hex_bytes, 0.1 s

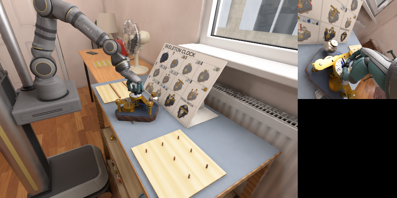R -57 327 612, 0 100 0, 82 0 -57, 4, tips 15 26 90, 16 49 91, 6 36 58. Base. Camera 428, 0 50 87, 100 -1 0

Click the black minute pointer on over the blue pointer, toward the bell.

800800800800800800E50800800800800800800800800800800800800
